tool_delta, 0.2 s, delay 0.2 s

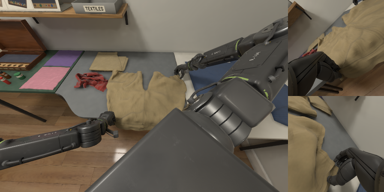R 260 504 549, 0 100 -1, -49 1 87, 42, tips 12 12 105, 18 66 105, 3 66 106, -11 67 102, -23 69 92. L -169 513 192, 0 100 5, -2 5 -100, 0, tips 12 -31 105, 19 -44 106, 3 -43 107, -11 -38 102, -23 -40 92. Base. Head -41 54. Camera 535, 0 81 58, 100 0 0

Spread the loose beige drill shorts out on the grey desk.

R500500512500500500501t500500500i500500500m500500500r500500500l500500500 L500500500500500500500t505464480i496523488m501514492r500499501l500500500 B500500500 E501500
